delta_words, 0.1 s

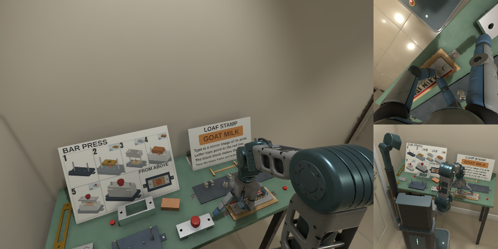R 219 650 445, 7 100 6, -38 -3 93, 11, tips 0 -14 158, 116 0 145, 0 16 158, -112 0 147. Base. Camera 1474, 0 53 85, 100 0 0

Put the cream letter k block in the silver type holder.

R right 1 down 3 away 2 tipnear 3 tipleft 2 close 11t500504498i499500501m500494497r499500500 B500500500
